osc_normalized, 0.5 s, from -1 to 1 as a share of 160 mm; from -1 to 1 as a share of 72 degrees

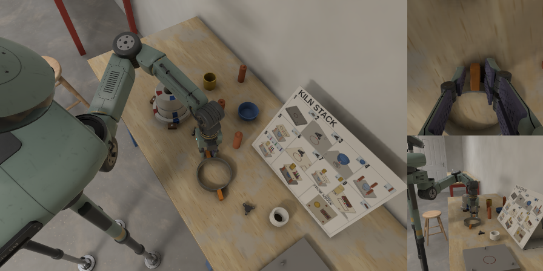R 520 -210 845, 0 -1 -100, 79 -61 0, 29. Base. Camera 121 -485 1788, 41 30 -86, 62 -79 1

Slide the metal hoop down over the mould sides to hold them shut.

[-0.002, -0.002, -0.018, 0.000, 0.000, 0.007, 1.00, 0.000, 0.000, 0.000]
